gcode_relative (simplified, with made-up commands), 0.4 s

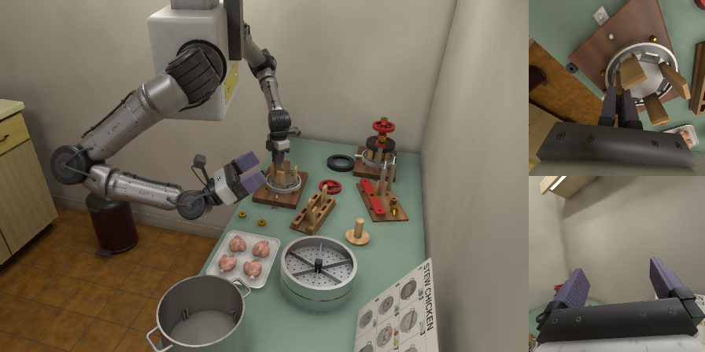R 199 -324 1256, 82 28 49, 28 -96 9, 94. L 213 260 938, 0 0 -100, 56 -83 0, 8. Base. Camera 308 -1129 1757, -9 84 -54, 99 11 0

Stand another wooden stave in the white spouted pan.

T2 G91 G1 X0.0 Y0.0 Z0.0 A0.0 B0.0 C0.0 S23.2
